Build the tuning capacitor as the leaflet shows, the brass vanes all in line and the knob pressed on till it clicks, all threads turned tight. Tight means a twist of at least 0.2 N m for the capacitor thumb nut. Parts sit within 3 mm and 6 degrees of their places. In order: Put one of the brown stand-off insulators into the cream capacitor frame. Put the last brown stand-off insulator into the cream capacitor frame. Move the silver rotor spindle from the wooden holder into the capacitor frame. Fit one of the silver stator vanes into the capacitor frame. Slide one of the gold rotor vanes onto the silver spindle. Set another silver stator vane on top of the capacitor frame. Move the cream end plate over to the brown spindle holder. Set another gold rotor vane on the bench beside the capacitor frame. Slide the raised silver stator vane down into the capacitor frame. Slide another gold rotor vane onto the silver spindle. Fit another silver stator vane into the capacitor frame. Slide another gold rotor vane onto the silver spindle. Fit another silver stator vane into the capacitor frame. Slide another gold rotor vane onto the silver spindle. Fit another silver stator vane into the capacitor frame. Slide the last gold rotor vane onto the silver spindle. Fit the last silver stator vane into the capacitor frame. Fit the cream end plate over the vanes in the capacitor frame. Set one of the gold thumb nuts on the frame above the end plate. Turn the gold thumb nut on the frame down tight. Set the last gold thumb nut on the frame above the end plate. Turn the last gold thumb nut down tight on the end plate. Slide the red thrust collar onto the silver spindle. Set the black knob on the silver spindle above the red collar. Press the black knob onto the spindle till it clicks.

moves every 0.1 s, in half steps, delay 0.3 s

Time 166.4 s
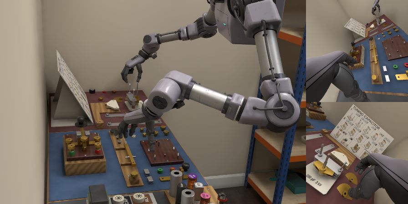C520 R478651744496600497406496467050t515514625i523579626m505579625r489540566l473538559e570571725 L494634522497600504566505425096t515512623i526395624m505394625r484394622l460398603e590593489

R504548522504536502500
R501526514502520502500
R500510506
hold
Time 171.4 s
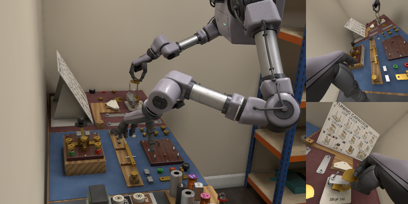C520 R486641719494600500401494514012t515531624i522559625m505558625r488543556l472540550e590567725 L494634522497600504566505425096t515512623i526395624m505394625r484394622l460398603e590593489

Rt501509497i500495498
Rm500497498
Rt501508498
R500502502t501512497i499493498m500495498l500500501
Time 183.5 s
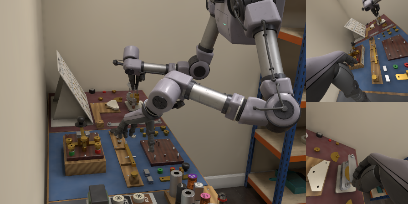C520 R482648706501600504523496597006t515537623i521558625m505558624r488543556l472540551e556608666 L494634522497600504566505425096t515512623i526395624m505394625r484394622l460398603e590593489

R498508502492498499500
R498508502494502499500
R498510500498506498500
R500510502500502500500
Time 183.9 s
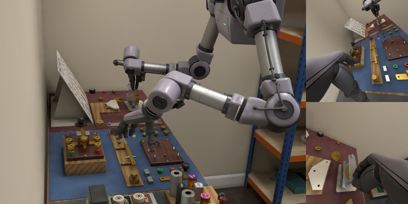C520 R482649706501600502523498597006t515537623i521558625m505558624r488543556l472540551e556608667 L494634522497600504566505425096t515512623i526395624m505394625r484394622l460398603e590593489

R500510500502498500500
hold
hold
hold
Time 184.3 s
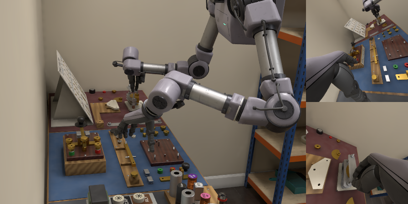C520 R482651706502600500524499597006t515537623i521558625m505558624r488543556l472540551e555608667 L494634522497600504566505425096t515512623i526395624m505394625r484394622l460398603e590593489

hold
R500512502500500502500
R500526502
R500530500
R498526500502500500500
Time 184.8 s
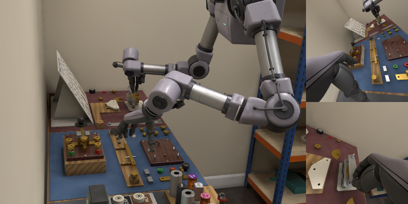C520 R482652706502600501524499597006t515537623i521558625m505558624r488543556l472540551e555608667 L494634522497600504566505425096t515512623i526395624m505394625r484394622l460398603e590593489

R500522500506500501500
R500516500508500503500
R500508500506500501500
R500502500
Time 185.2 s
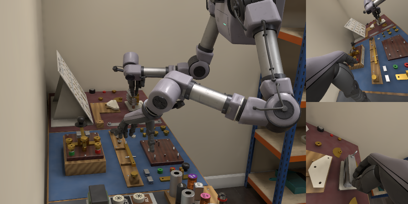C520 R482658706502600501524498597006t515537623i521558625m505558624r488543556l472540551e556608666 L494634522497600504566505425096t515512623i526395624m505394625r484394622l460398603e590593489

hold
hold
Rt501512496i500494498m500494498
Rt500499500i500499500m500499500
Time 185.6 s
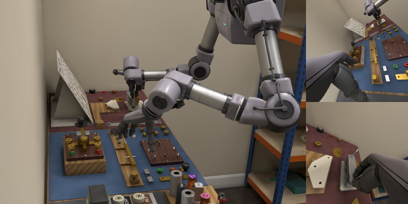C520 R482660706500600506524494597006t515537623i521558625m505558624r488543556l472540551e556609664 L494634522497600504566505425096t515512623i526395624m505394625r484394622l460398603e590593489

Ri500501500m500501500
hold
Rt500500499i500501500m500501500
Ri500501500m500501500
Rt500495500i501505500m500505500
Rt500493501i501508500m500507500r500498505l500499504
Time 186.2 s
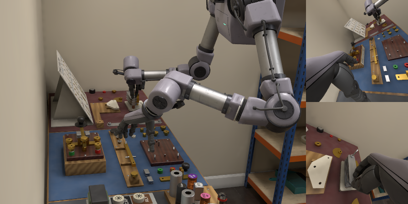C520 R482660706500600506524494597010t515535624i522559625m505559625r488543556l472540551e556609664 L494634522497600504566505425096t515512623i526395624m505394625r484394622l460398603e590593489

Rr500499505l501497505
Rt500497501i500502501r500499505l501498506
Rr500499505l500499504
R500498500i500499500m500500501r500499505l500500503
Rl500500502
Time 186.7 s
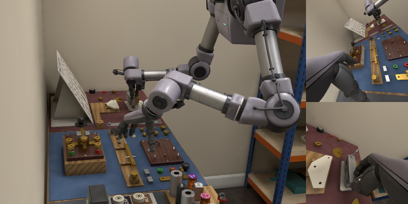C520 R482660706500600506524494597020t515530624i522565625m505565625r488541558l472539553e556609664 L494634522497600504566505425096t515512623i526395624m505394625r484394622l460398603e590593489

Rm500499500
Rr500500501l500500501
hold
hold
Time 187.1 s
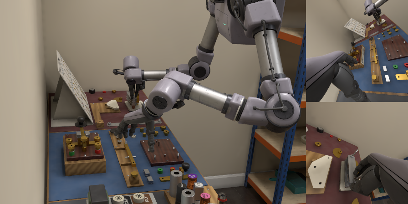C520 R482659706500600506524494597023t515528624i522566625m505566626r489540565l473538559e556609664 L494634522497600504566505425096t515512623i526395624m505394625r484394622l460398603e590593489

R500474500t500496500i500504500m500504500
R502448500500498500500t500493500i501507500m500507500
R508428495500492500500t500490500i501510500m500510500
R519430488500486500500t500490500i501510500m500510500
R536476477500474500500
R548532470500462498500m500504500
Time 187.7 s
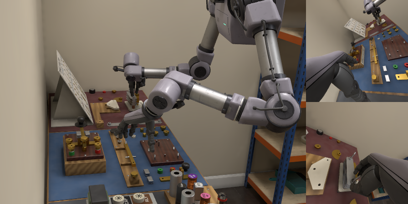C520 R482655706500600506524494597026t515526624i522568625m505567625r489540566l473538559e557609665 L494634522497600504566505425096t515512623i526395624m505394625r484394622l460398603e590593489

R553560467500460498500t500498500
R548562470500462500500
R548564470500462500500
R546562470500464500500
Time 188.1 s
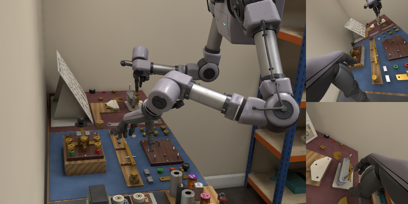C520 R489649701499600506504494600048t515515624i523579625m505579625r489540566l473538559e569610663 L494634522497600504566505425096t515512623i526395624m505394625r484394622l460398603e590593489

R540554475500468500500
R531540481500476500500
R515520491498488500500
R504506498498496500500
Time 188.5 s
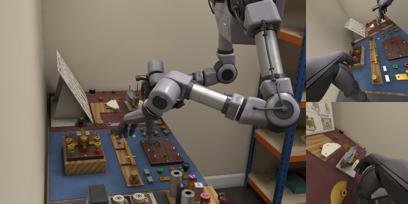C520 R498661696499600506479494598050t515514624i523579625m505579625r489540566l473538559e587610658 L494634522497600504566505425096t515512623i526395624m505394625r484394622l460398603e590593489

hold
hold
hold
R490520495t500504500i500497500m500497500
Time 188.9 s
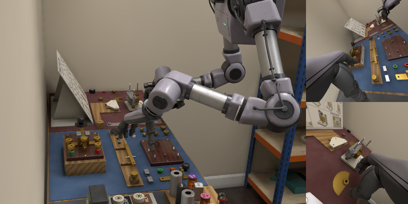C520 R503668692498600505465495593050t515514624i523579625m505579625r489540566l473538559e594608657 L494634522497600504566505425096t515512623i526395624m505394625r484394622l460398603e590593489

R479538490500498500500t500508500i499493500m500493500
R481544490t500511500i499490500m500490500
R492542495t500512500i499489500m500489500
R498526498t500511500i499489500m500489500
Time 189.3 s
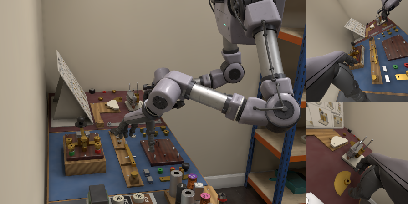C520 R503669692498600505465495593049t515515625i523579625m505579625r489540566l473538559e592609657 L494634522497600504566505425096t515512623i526395624m505394625r484394622l460398603e590593489

hold
Rt502509498i500497499m500497499r500500499
R504510502502500500500t503520494i499493498m500493497r500500497l500500498
Rt504529490i499489496m500488495
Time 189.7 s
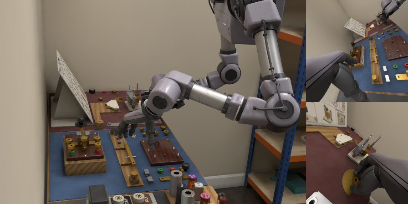C520 R500676690498600504464495593024t513525625i522565625m505565625r489540566l473538559e589609655 L494634522497600504566505425096t515512623i526395624m505394625r484394622l460398603e590593489

Rt504525490i499489496m500488495r500500497l500500497
Rm500488495r500500497
Rt503522491i499489496m500487494l500500498
Rr500500497l500500498
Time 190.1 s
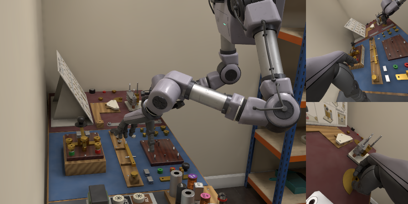C520 R500677690498600505463495593012t514535623i522560624m505562624r489540563l473538558e589610655 L494634522497600504566505425096t515512623i526395624m505394625r484394622l460398603e590593489

Rr500501497l500500498
R502500502
R502476504r500501497l500501498
R499444506
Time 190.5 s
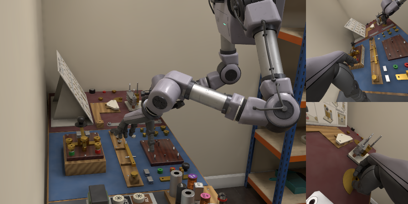C520 R500677690498600505463495593011t515535623i522560624m505562624r489540560l473538555e589610655 L494634522497600504566505425096t515512623i526395624m505394625r484394622l460398603e590593489

R491414515t502515495i500493498m500490496r500501498l500501498
R486398525500502500500l500501498
R483394536t502518493i499492497m500489495r500501499
R479398542500504500500t502521492i499490497m500488495l500501499
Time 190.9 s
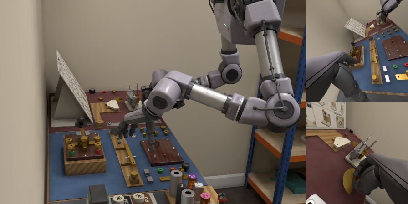C520 R500671691498600505464495593011t515535623i522560624m505562624r488542557l473538553e590609656 L494634522497600504566505425096t515512623i526395624m505394625r484394622l460398603e590593489

R474406550t502523491i499490496m500487494
R471422557500504500500t502522491
R465452567500506500500
R462482573
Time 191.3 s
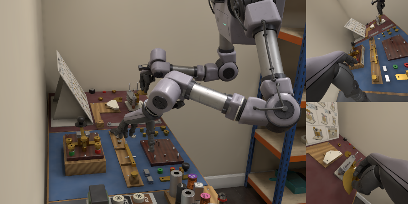C520 R495646699498600505466495594011t515535623i522560624m505562624r488543556l472540551e588609665 L494634522497600504566505425096t515512623i526395624m505394625r484394622l460398603e590593489

R471508559502504498500
R479518540
R488516521500502500500
R493510513
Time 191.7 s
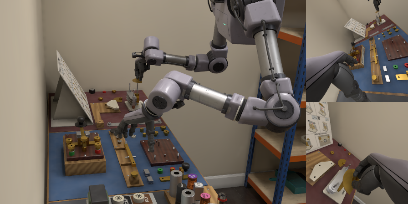C520 R488638714498600505468495595011t514535623i522560624m505562624r488543556l472540551e579605684 L494634522497600504566505425096t515512623i526395624m505394625r484394622l460398603e590593489

Rt502519493i499492497m500489495
Rt501514495i500494498m500491496
hold
hold
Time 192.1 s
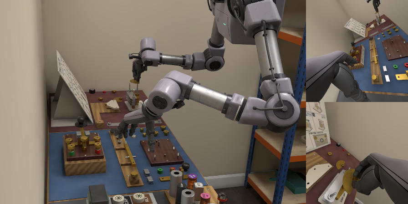C520 R486641719499600505470495595011t514535623i522560624m505562624r488543556l472540551e576603688 L494634522497600504566505425096t515512623i526395624m505394625r484394622l460398603e590593489

hold
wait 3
R500502504498500502500
R500506506496500504500
R500512504
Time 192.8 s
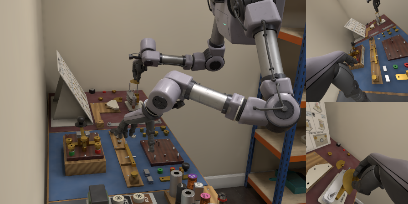C520 R486641719498600505470495595012t514534623i522560624m505562624r488543556l472540551e576603688 L494634522497600504566505425096t515512623i526395624m505394625r484394622l460398603e590593489

R500516500
hold
hold
hold
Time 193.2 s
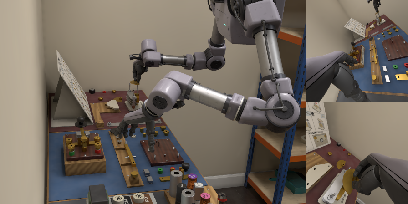C520 R486643719497600504470496595012t514534623i522560624m505562624r488543556l472540551e577603689 L494634522497600504566505425096t515512623i526395624m505394625r484394622l460398603e590593489

R498514500
R498528500
R500532500
R500530500t501516495m500490496
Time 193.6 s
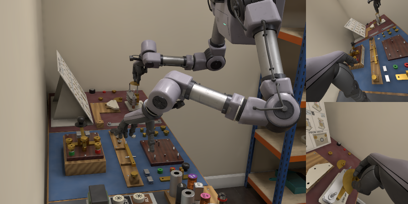C520 R486644719497600504470496595012t514534623i522560624m505562624r488543556l472540551e577603688 L494634522497600504566505425096t515512623i526395624m505394625r484394622l460398603e590593489

R500526500t502518493i499492497m500489495
R500520500t502520493m500488495
R500510500
hold
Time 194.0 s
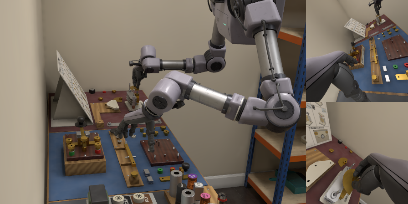C520 R485651719497600503470496595012t514534623i522560624m505562624r488543556l472540551e577604686 L494634522497600504566505425096t515512623i526395624m505394625r484394622l460398603e590593489

hold
hold
R500514502
R500526502
R500524500
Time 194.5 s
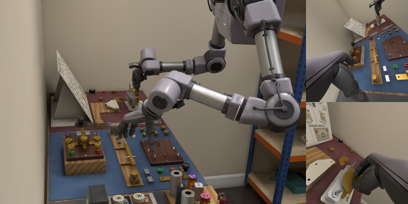C520 R485653719497600504470496595011t514534623i522560624m505562624r488543556l472540551e577605684 L494634522497600504566505425096t515512623i526395624m505394625r484394622l460398603e590593489

R502516498
R500506500
hold
hold
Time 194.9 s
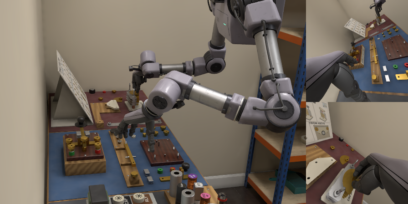C520 R486657719497600504470496595011t514534623i522560624m505562624r488543556l472540551e576605683 L494634522497600504566505425096t515512623i526395624m505394625r484394622l460398603e590593489

hold
Rt501510497i500496499m500494498
Rt501500500i500499500m500499500
Rt500499500i500501500m500501500
hold
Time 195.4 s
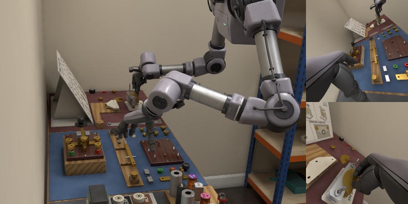C520 R485658719497600504470496595011t514534623i522560624m505562624r488543556l472540551e576605683 L494634522497600504566505425096t515512623i526395624m505394625r484394622l460398603e590593489

Rt500500499i500501500m500501500
Ri500501500m500501500
Rt500496500i501505500m500505500r500500501
Rt500493501i501507501m500506500r500498505l500499504
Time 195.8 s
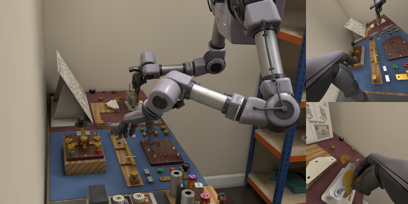C520 R485658719497600504470496595015t514532624i522561624m505563625r488543556l472540551e576605683 L494634522497600504566505425096t515512623i526395624m505394625r484394622l460398603e590593489

Rt501493501m500504500r500497506l501498505
Rt501496501r500498507l501498506
R500496500t501498500i500502500r500499506l500499504
R500476500t500495500i500505500m500504500r500500504l500500503
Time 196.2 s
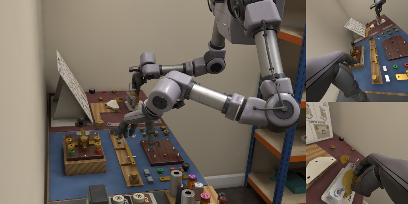C520 R486658719497600504470496595025t514527624i522567625m505568625r488541558l473539553e576605683 L494634522497600504566505425096t515512623i526395624m505394625r484394622l460398603e590593489

R500452500t500493500i501508500m500507500l500500502
R502426498r500500501
R505414492500496500500t500496500
R520440470500482500500
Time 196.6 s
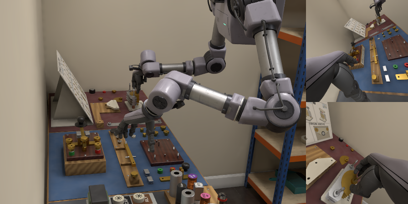C520 R486656719497600504470496595031t515524624i523570625m505570625r489540565l473538558e577605684 L494634522497600504566505425096t515512623i526395624m505394625r484394622l460398603e590593489

R536484451500468498500
R547520438500462498500
R543538440500462500500
R541544440500462500500
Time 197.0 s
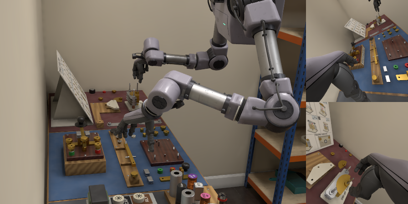C520 R488640715496600504461495592043t515518624i523576625m505576625r489540566l473538559e580602689 L494634522497600504566505425096t515512623i526395624m505394625r484394622l460398603e590593489

R541544442500464500500
R541544442500464500500
R541544442500462500500
R541546442500462500500
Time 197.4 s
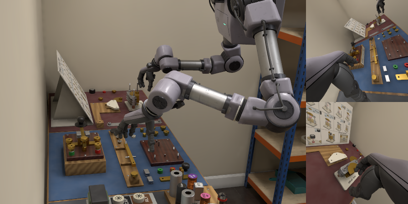C520 R498648702496600503436495577043t515518624i523576625m505576625r489540566l473538559e596602682 L494634522497600504566505425096t515512623i526395624m505394625r484394622l460398603e590593489

R543546442500464500500
R541546442500464500500
R540544445500464500500
R536538453498468500500
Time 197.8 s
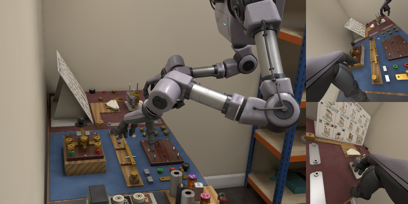C520 R507658689496600503417495556043t515518624i523576625m505576625r489540566l473538559e609601671 L494634522497600504566505425096t515512623i526395624m505394625r484394622l460398603e590593489

R529528463498476500500
R514516481500486500500
hold
hold
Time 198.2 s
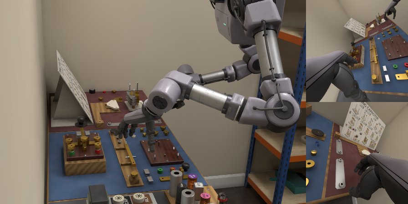C520 R516666677495600502406495533043t515518624i523576625m505576625r489540566l473538559e618598662 L494634522497600504566505425096t515512623i526395624m505394625r484394622l460398603e590593489

hold
R500500500
hold
hold
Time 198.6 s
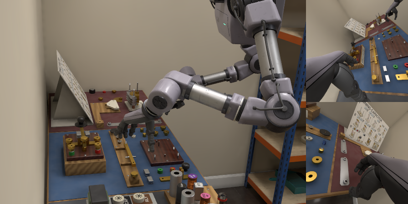C520 R517668676495600502405494530043t515518624i523576625m505576625r489540566l473538559e619597660 L494634522497600504566505425096t515512623i526395624m505394625r484394622l460398603e590593489

R499518488500502500500t500502500i500499500m500499500
R496538476t500506500i500496500m500496500
R496544478t500509500i499492500m500492500
R497540490t500511500i499490500m500490500
R500524500t500510500i499489500m500489500
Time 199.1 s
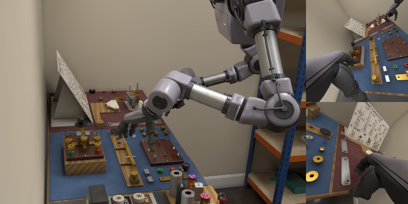C520 R516671674495600502405495531042t515518624i523576625m505576625r489540566l473538559e619597658 L494634522497600504566505425096t515512623i526395624m505394625r484394622l460398603e590593489

Rt500510500i499489500m500489500
Rt500502500i500499500m500499500
R500504500t501512497i500495498m500496498r500501498l500500499
Rt502522492i499490496m500491496r500500497l500500497
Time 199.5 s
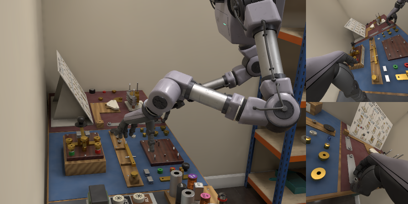C520 R516677672495600502405495531021t515528624i522564625m505564625r489540566l473538559e616599655 L494634522497600504566505425096t515512623i526395624m505394625r484394622l460398603e590593489

Rt503528488i499485495m500486494r500500497
Rt503523490r500500497
Rr500500497l500500498
Ri499489496l500500498
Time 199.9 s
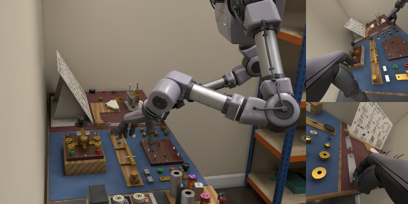C520 R516677672495600502405495531008t515536623i522560624m505559624r489540564l473538558e616599655 L494634522497600504566505425096t515512623i526395624m505394625r484394622l460398603e590593489

Rr500500497l500500498
R500496500500502500500l500501498
R496472502500504500500
R488444503500510500500r500501498l500501498
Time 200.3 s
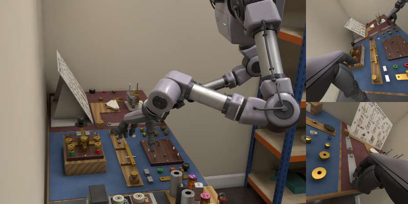C520 R516677672495600502405494531006t514537623i521558624m505558624r489540560l473538555e616599655 L494634522497600504566505425096t515512623i526395624m505394625r484394622l460398603e590593489

R469426509500526500500
R447420512500542500500
R431426516500554500500r500501499l500501499
R423434520500562500500
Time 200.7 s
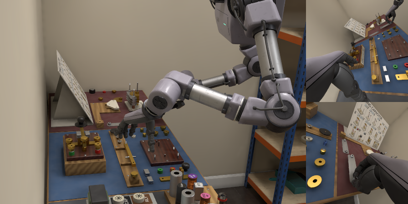C520 R514669673495600502407494537006t515538623i522559624m505558624r488541558l473539553e617599654 L494634522497600504566505425096t515512623i526395624m505394625r484394622l460398603e590593489

R426442524500564500500
R430446530500566500500r500501499l500501499
R439452539500566500500
R446460549502564498500
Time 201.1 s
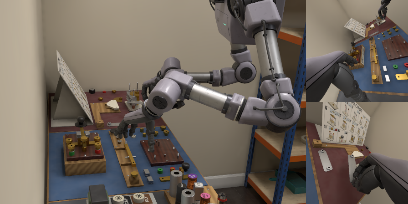C520 R500654677496600503430495571006t515538623i522559624m505558624r488542557l472540551e603605647 L494634522497600504566505425096t515512623i526395624m505394625r484394622l460398603e590593489

R457468560502564498500
R468476569502564500500
R476484576500564500500
R481490580500562500500
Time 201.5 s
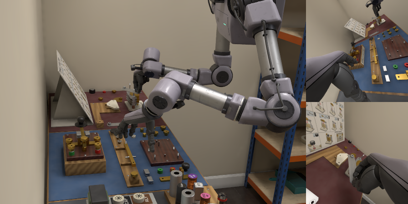C520 R488645684498600504466495594006t515538623i522559624m505558624r488543556l472540551e578611648 L494634522496600504566505425096t515512623i526395624m505394625r484394622l460398603e590593489

R487502561502546498500
R493516535502526498500
R497518516500514500500
R499510508500506500500
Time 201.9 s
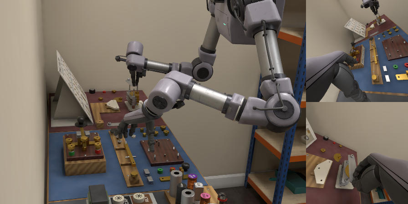C520 R482641702500600505518495598006t515538623i522559624m505558624r488543556l472540551e559610662 L494634522496600504566505425096t515512623i526395624m505394625r484394622l460398603e590593489

R498504504500502500500
hold
hold
hold
